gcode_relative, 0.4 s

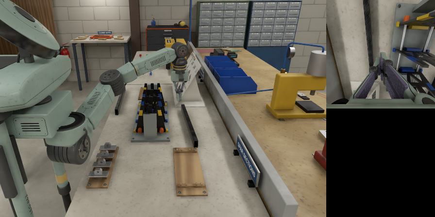R 634 481 161, 0 0 -100, -100 -6 0, 0. Base. Camera 554 -732 643, 0 91 -41, 100 0 -1

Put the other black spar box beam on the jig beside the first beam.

G91 G1 X31.3 Y-14.5 Z-31.5 A0.0 B-0.2 C0.5 S32.1
